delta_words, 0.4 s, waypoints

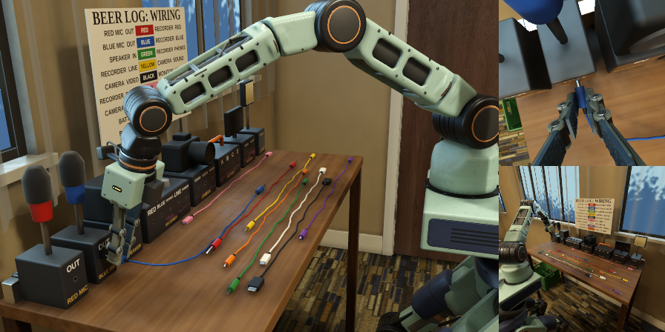R -251 418 825, -29 95 12, 37 0 93, 14. Base. Camera 480, -1 30 95, 100 3 0

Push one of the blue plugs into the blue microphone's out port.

R left 17 away 8 tipleft 1 close 14 B500500500
